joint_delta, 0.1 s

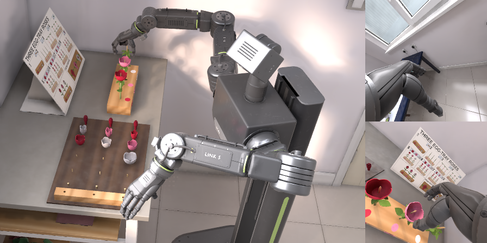R joints 74 116 -79 96 93 -49 7, 327 -653 211, 0 0 -100, 91 -42 0, 60, tips 13 3 104, 20 75 105, 5 75 105, -8 33 55, -18 32 50. L joints -18 131 32 118 93 -65 74, 484 272 352, 0 0 -100, -94 -34 0, 81, tips 13 10 103, 18 -89 104, 3 -90 105, -11 -90 102, -24 -88 86. Torso joints 690. Base. Camera 726 1116 1402, -28 -71 -65, -95 29 10

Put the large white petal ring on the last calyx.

R499511501557493508509501t500500500i500500500m500500500r500500500l500500499 L501499500500500500500500 B500500500
